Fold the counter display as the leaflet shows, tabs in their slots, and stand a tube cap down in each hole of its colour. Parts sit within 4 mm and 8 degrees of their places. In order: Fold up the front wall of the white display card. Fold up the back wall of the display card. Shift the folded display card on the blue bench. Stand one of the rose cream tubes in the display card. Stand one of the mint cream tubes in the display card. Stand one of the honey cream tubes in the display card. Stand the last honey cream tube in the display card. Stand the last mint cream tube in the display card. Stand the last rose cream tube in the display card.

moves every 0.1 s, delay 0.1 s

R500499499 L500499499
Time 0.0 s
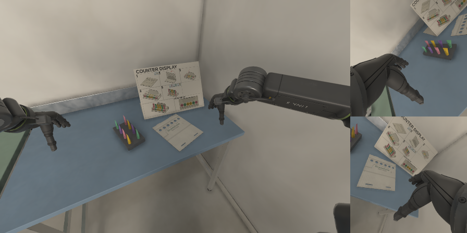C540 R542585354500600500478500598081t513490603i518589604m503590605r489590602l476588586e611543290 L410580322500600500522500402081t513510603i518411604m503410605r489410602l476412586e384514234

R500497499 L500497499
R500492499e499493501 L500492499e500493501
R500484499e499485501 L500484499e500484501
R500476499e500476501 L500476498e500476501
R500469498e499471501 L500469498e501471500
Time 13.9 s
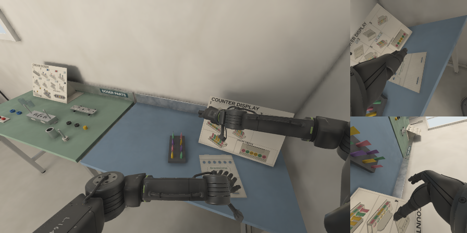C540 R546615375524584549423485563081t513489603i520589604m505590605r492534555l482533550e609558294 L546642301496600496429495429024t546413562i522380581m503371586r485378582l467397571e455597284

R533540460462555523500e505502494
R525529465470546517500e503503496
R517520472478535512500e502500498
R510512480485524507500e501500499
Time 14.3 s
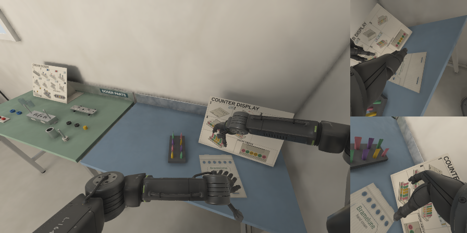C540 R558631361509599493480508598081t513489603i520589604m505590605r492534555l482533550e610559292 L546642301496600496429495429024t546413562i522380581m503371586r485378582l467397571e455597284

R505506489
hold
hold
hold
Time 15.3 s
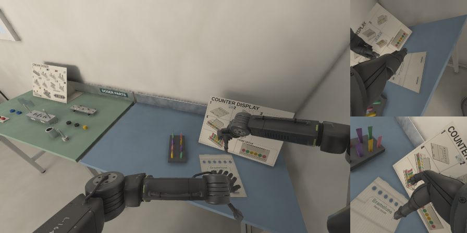C540 R561635356500598479500521598078t513493604i520582605m505586605r492534555l482533550e610559292 L546643302496600496429495429024t546413562i522380581m503371586r485378582l467397571e455598284

R499543504497501500500t500512500i500489500m500488500 L498547509e506528476
R499538503497500500500t500512500i500489500m500488500 L498543508e507521480
R499529502t500513500i500490500m500488500 L499533506e507516484
R499518501499500500500t500505500i500495500m500493500 L499520503e506512487
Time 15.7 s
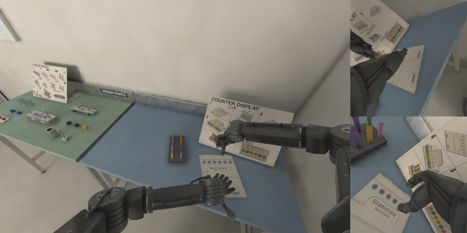C540 R560649357500597475500525597048t513508605i520567606m505570605r492534555l482533550e606564296 L546657305496600496429494429024t546413562i522380581m503371586r485378582l467397571e457607276

Rt500503500i500496500m500495500 L499510501e504509490
R499503499t500503500m500497500 L499504500
Ri500499500
Rt500507499i500496499m500496499
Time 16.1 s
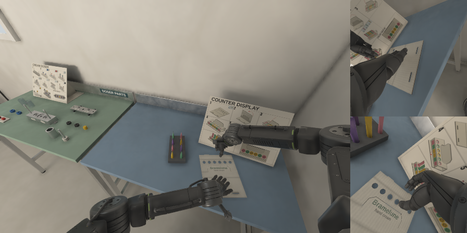C540 R560654357500597474500526597034t513515605i520561606m505562605r492534555l482533550e604566298 L546663306496600496429495429024t546413562i522380581m503371586r485378582l467397571e458610273

Rt500501500i501500500m500499500
Ri500501500
Rt500499500i500502500
hold
R499498498
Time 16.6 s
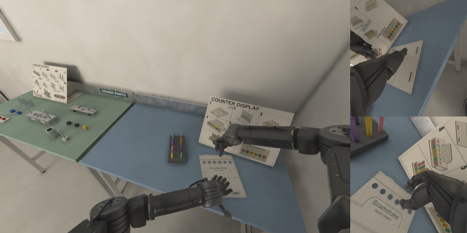C540 R560654357500597474500526597029t513518604i520561605m505560605r492534555l482533550e604566298 L546663306496600496429495429024t546413562i522380581m503371586r485378582l467397571e458610273

hold
R499498498
R499498498
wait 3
R498502502 L499509500
R498505504 L498519500
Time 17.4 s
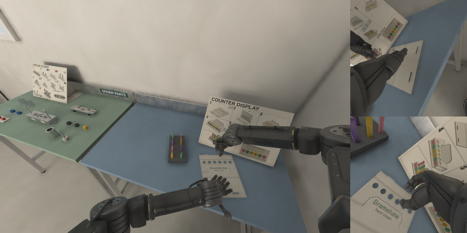C540 R560654357500597474500526597029t513518604i520561605m505560605r492534555l482533550e604566298 L546663306496600496429495429024t546413562i522380581m503371586r485378582l467397571e458610273

R497507507 L497526501
R497507506 L497528501
R498504504 L498525500
L499520499
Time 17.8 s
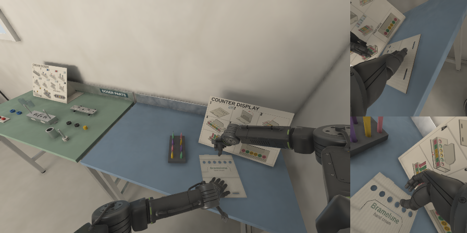C540 R560656359500597474500526597029t513518604i520561605m505560605r492534555l482533550e602567299 L546671307496600496429495429024t546413562i522380581m503371586r485378582l467397571e459612271

R499499500 L499512498m500500499
Lm501502502
Li501499500m501503504
R500500500 L499504500i501499500
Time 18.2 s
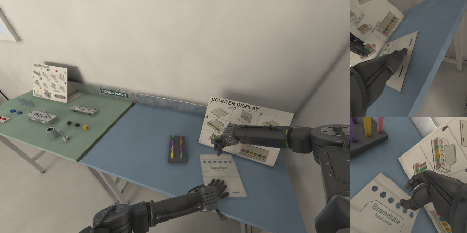C540 R560656360500597474500526597029t513518604i520561605m505560605r492534555l482533550e602567301 L546674307498600498429497429027t546413562i522379580m503367580r485377580l467397571e460613269

Li501501502m502504506
Li500501502m502505507
Lm502506507r500502503
Lm502507509
Li500502503m502508509r500503504
Lm502508509
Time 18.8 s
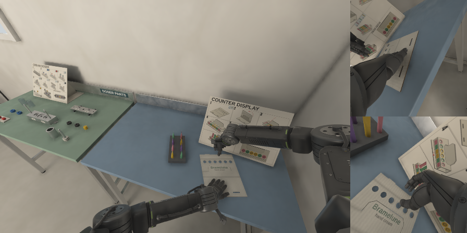C540 R560656360500597474500526597029t513518604i520561605m505560605r492534555l482533550e602567300 L546674308499600499429498429027t546413562i523378580m503367581r485377580l467397571e460613269

R500500500 Lm502509510r500503504
Lm502510510
Li500502501
Lm502509510r500505505
Lm502512513r500505505
